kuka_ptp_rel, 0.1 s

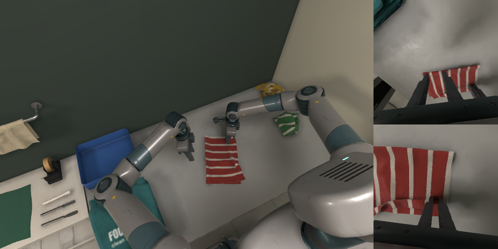R joints 75 32 -110 79 -98 60 -9, 646 -235 18, 0 0 -100, 86 -50 0, 14. L joints 64 23 -72 97 -104 91 -48, 571 32 173, -10 -19 -98, 89 -45 0, 37. Torso joints 861. Base. Camera 73 249 1119, 56 -23 -79, -42 -91 -4

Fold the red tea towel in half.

R: PTP_REL {A1 1.08, A2 1.50, A3 0.49, A4 2.62, A5 -0.11, A6 0.06, A7 0.32}
R: GRIP(21.0)
